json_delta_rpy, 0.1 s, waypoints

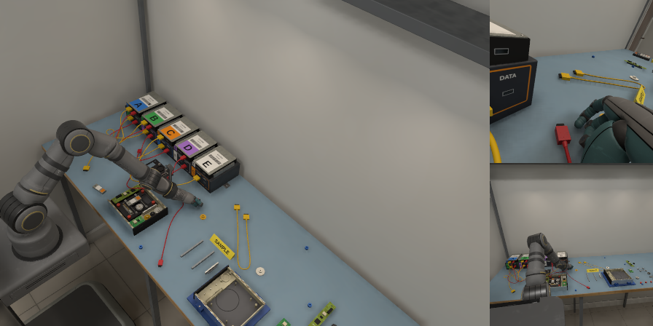R 574 -163 2, 48 8 -87, 24 -97 4, 38, tips 14 3 92, 13 71 93, 5 36 62. Base. Camera -49 -870 1203, 55 43 -72, 69 -72 10

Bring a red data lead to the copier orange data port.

{"arm": {"position": {"x": -0.1, "y": 1.2, "z": -1.7}, "rotation": {"roll": -0.3, "pitch": 0.1, "yaw": 0.1}, "thumb": {"thumb_x": -2.5, "thumb_y": -0.8, "thumb_z": -1.0}, "index": {"index_x": 0.2, "index_y": 0.3, "index_z": 0.4}, "middle": {"middle_x": 0.5, "middle_y": 0.3, "middle_z": -0.6}}, "base": {"forward": 0.0, "left": 0.6, "turn_left": 0.0}}
